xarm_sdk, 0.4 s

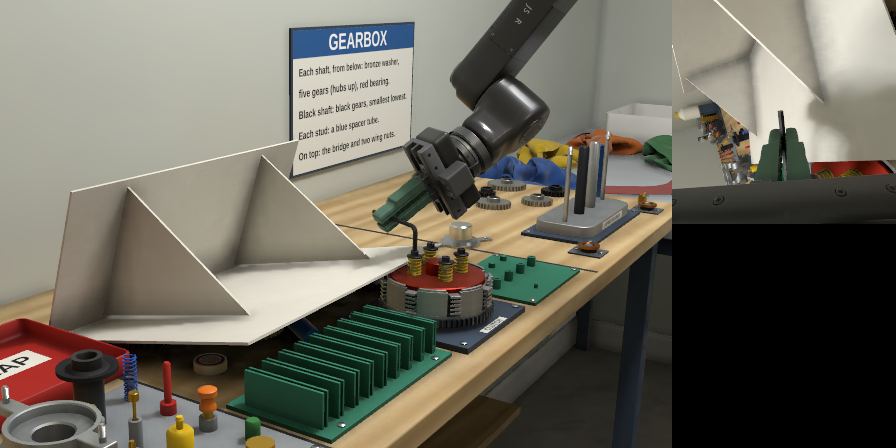R 560 123 112, 66 52 -55, -40 -37 -84, 4. Base. Camera 374 1207 394, 22 -94 -26, -97 -23 1
arm.set_servo_cartesian([560.5, 123.3, 111.6, -123.3, -2.1, -50.3])
arm.set_gripper_position(33)
base.move(0.0, 0.0, 0.0)

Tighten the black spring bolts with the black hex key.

arm.set_servo_cartesian([552.4, 116.8, 111.7, -123.7, -1.4, -59.1])
arm.set_gripper_position(2)
base.move(-0.1, -0.1, 0.0)
